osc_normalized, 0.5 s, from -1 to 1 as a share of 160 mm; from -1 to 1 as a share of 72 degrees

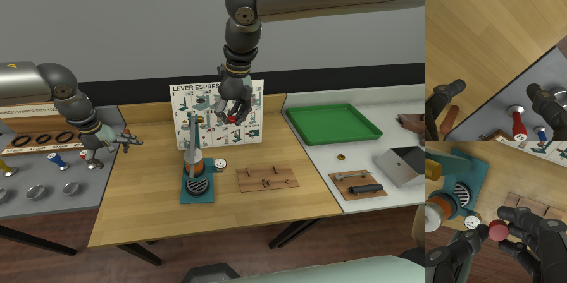R 529 -117 300, 1 2 -100, 38 -93 -2, 20, tips 0 -17 144, 23 11 144, 0 20 147, -23 9 145. L 547 304 147, 3 1 -100, -64 77 -1, 74, tips 0 47 145, 23 -102 129, 0 -45 146, -23 -101 131. Base. Camera 134 -9 641, 66 -8 -74, -13 -99 0

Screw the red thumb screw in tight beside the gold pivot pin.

[0.214, 0.693, 0.236, -0.016, 0.010, -0.030, 0.92, 0.000, 0.000, 0.000, 0.000, 0.000, 0.000, 0.000, 0.000, 0.000, 0.000, 0.000, 0.000, 0.002, 0.006, -0.003, 0.000, 0.000, 0.000, -0.19, 0.000, 0.000, 0.000, 0.000, 0.000, 0.000, 0.000, 0.000, 0.000, 0.000, 0.000, 0.000, 0.000, 0.000, 0.000]
